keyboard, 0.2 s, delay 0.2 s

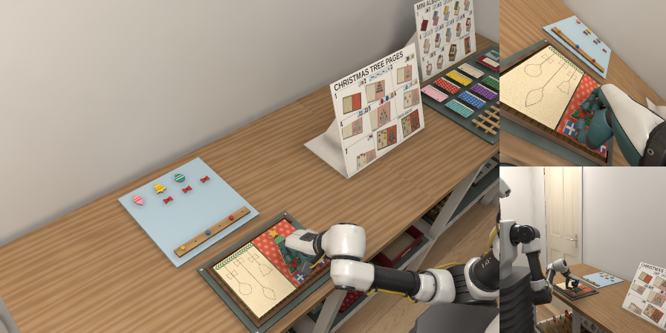R 202 983 638, 2 100 -3, -66 4 75, 9, tips 17 30 106, 18 64 108, 6 44 66, -10 42 58, -22 40 53. Base. Camera 1008, 6 71 70, 100 -9 0

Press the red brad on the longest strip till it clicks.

> a4 r6 w5 x1 middle 0 0 1
